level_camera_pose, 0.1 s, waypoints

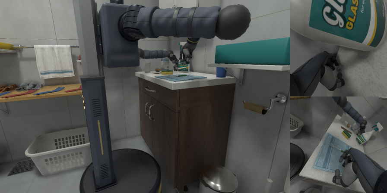R 231 47 867, 0 100 0, -16 0 99, 14, tips 17 26 106, 17 67 108, 6 43 74, -10 40 66, -21 39 59. L 344 140 1515, 1 86 50, -100 5 -6, 13, tips 17 -27 106, 18 -66 108, 6 -44 74, -10 -40 66, -21 -39 60. Base. Camera 1000, -1 26 97, 100 3 0
R558512467500600500484500599014t500500500i500500500m500500500r500500500l500500500 L586535629501586550400505494013t500500500i500500500m500500500r500500500l500500500 B500500500

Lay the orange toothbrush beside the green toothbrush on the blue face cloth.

Ri499500500 L586535629501586550400505494012t500497500i500502500m500500501r499500500l501500500
